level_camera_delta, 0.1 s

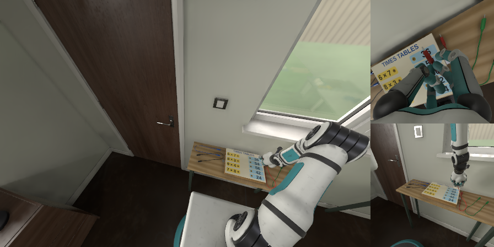R 613 896 432, 18 89 42, -8 44 -89, 13, tips 0 28 100, 23 -8 147, 7 4 143, -7 4 143, -23 -8 147. Base. Camera 1017, 0 74 67, 100 0 0

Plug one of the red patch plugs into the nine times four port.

R473496499482495492487t500500500i500500500m492499497r508498496l500500500
